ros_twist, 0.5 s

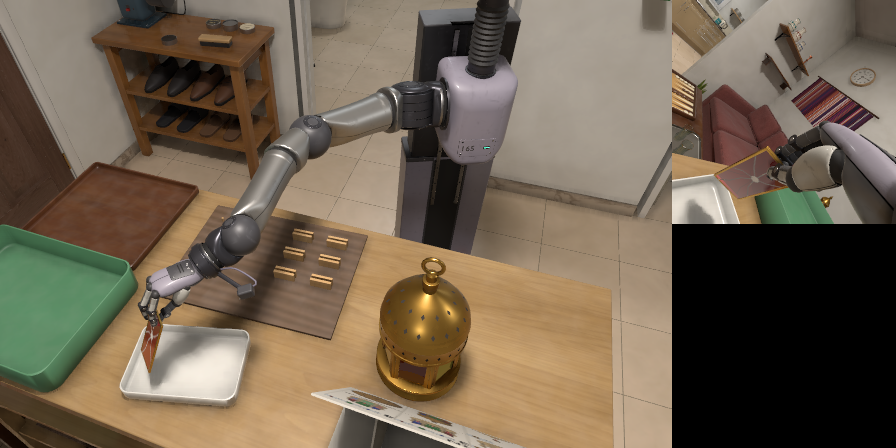R 581 -667 170, 24 -47 -85, 39 -76 52, 0, tips 12 35 104, 19 45 105, 6 45 105, -8 36 47. Base. Camera 1096 -365 893, -71 1 -71, 5 100 -3

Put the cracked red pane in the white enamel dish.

twist: {linear: {x: -0.002, y: -0.001, z: -0.020}, angular: {x: 0.00, y: 0.00, z: 0.00}}
gripper: {position: 0.000}
thumb: {thumb_x: 0.000, thumb_y: 0.000, thumb_z: 0.000}
index: {index_x: 0.000, index_y: 0.000, index_z: 0.000}
middle: {middle_x: 0.000, middle_y: 0.000, middle_z: 0.000}
ring: {ring_x: 0.000, ring_y: 0.000, ring_z: 0.000}
cmd_vel: {linear: {x: 0.000, y: 0.000}, angular: {z: 0.000}}
